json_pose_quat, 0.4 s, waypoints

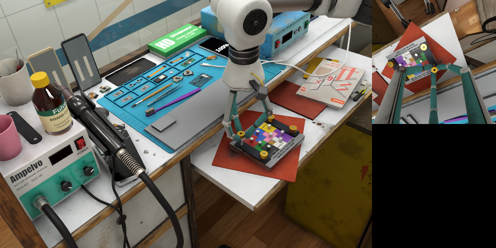R 612 8 770, 0 0 -100, 84 55 0, 12, tips 0 -12 199, 11 8 199, -12 5 199. Base. Camera 235 498 1339, 57 -49 -65, -70 -71 -8
{"arm": {"position": [0.612, 0.008, 0.770], "rotation": [0.000, -0.474, -0.880, 0.000], "gripper": 0.012, "thumb": [0.000, -0.012, 0.199], "index": [0.011, 0.008, 0.199], "middle": [-0.012, 0.005, 0.199]}, "base": [0.000, 0.000, 0.000]}

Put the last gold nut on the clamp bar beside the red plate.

{"arm": {"position": [0.611, 0.007, 0.769], "rotation": [0.001, -0.463, -0.886, 0.000], "gripper": 0.000, "thumb": [0.000, -0.006, 0.198], "index": [0.002, 0.001, 0.196], "middle": [-0.001, 0.003, 0.196]}}
